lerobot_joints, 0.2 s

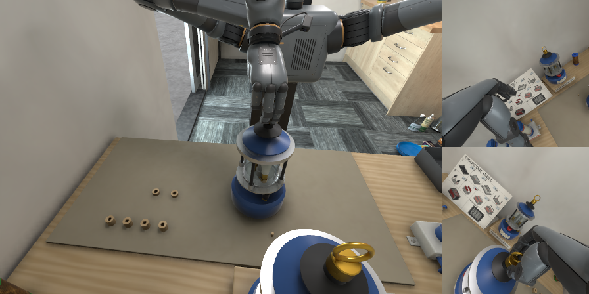R joints 111 77 -90 127 80 -69 74, 550 -110 305, 0 0 -100, 100 6 0, 14, tips 15 29 123, 25 62 125, 6 57 124, -13 42 57. L joints 103 75 -52 83 -92 99 -148, 541 198 500, -1 0 -100, -100 0 1, 96, tips 17 13 122, 29 -106 123, 6 -107 125, -18 -107 121. Torso joints 652. Base. Camera 952 -175 562, -75 -7 -66, -8 100 -2
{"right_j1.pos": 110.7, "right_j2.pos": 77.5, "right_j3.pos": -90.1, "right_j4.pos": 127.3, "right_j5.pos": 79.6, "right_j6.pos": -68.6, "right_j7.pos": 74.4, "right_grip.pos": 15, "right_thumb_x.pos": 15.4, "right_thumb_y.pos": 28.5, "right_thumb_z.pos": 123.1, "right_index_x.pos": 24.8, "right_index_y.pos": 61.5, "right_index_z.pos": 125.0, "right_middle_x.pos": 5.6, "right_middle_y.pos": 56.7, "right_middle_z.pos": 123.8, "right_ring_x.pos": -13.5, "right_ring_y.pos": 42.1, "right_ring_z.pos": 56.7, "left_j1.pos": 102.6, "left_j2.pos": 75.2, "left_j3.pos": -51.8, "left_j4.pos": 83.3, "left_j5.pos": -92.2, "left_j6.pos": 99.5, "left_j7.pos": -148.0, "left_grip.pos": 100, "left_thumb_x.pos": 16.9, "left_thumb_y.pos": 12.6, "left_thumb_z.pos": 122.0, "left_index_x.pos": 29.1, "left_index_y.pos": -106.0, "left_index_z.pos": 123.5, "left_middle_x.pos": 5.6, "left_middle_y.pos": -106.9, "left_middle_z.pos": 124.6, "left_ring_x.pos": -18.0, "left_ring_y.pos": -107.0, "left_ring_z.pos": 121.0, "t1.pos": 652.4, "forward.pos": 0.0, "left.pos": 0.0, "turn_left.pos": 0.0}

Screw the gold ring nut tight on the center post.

{"right_j1.pos": 114.2, "right_j2.pos": 69.6, "right_j3.pos": -92.2, "right_j4.pos": 124.9, "right_j5.pos": 79.6, "right_j6.pos": -83.1, "right_j7.pos": 99.1, "right_grip.pos": 0, "right_thumb_x.pos": 19.2, "right_thumb_y.pos": 46.9, "right_thumb_z.pos": 117.4, "right_index_x.pos": 23.8, "right_index_y.pos": 48.7, "right_index_z.pos": 121.1, "right_middle_x.pos": 5.6, "right_middle_y.pos": 50.7, "right_middle_z.pos": 120.8, "right_ring_x.pos": -13.2, "right_ring_y.pos": 41.3, "right_ring_z.pos": 57.1, "left_j1.pos": 102.3, "left_j2.pos": 75.5, "left_j3.pos": -51.8, "left_j4.pos": 83.5, "left_j5.pos": -92.1, "left_j6.pos": 99.3, "left_j7.pos": -148.1, "left_grip.pos": 100, "left_thumb_x.pos": 16.8, "left_thumb_y.pos": 12.6, "left_thumb_z.pos": 122.0, "left_index_x.pos": 29.1, "left_index_y.pos": -106.0, "left_index_z.pos": 123.5, "left_middle_x.pos": 5.6, "left_middle_y.pos": -106.9, "left_middle_z.pos": 124.6, "left_ring_x.pos": -18.0, "left_ring_y.pos": -107.0, "left_ring_z.pos": 121.0, "t1.pos": 653.1, "forward.pos": -0.1, "left.pos": 0.0, "turn_left.pos": 0.0}
